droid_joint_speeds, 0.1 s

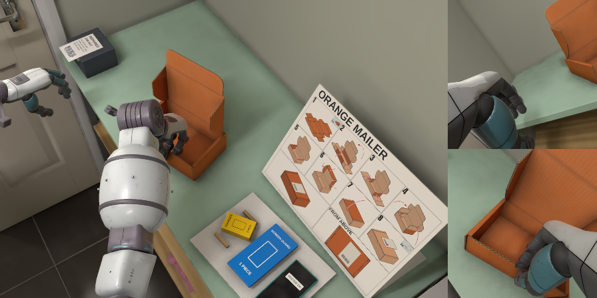R joints 45 24 -47 91 25 -78 38, 711 -63 850, -15 -1 -99, 98 10 -15, 0, tips 22 46 153, 29 66 155, 6 66 154. L joints 7 35 -17 122 -1 -60 41, 597 260 898, 34 3 -94, -94 -7 -34, 45, tips 21 -25 153, 30 -90 154, 6 -91 155. Torso joints 563. Base. Camera 259 -704 1932, 42 40 -81, 69 -73 0

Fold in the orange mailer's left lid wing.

[0.00, 0.00, 0.00, 0.00, 0.00, 0.00, 0.00, 0.98, -0.002, -0.012, 0.005, 0.000, 0.000, 0.000, -0.001, 0.011, 0.001, 0.00, 0.00, 0.00, 0.00, 0.00, 0.00, 0.00, 0.62, 0.000, 0.000, 0.000, 0.000, 0.000, 0.000, 0.000, 0.000, 0.000, 0.000, 0.000, 0.000, 0.00]
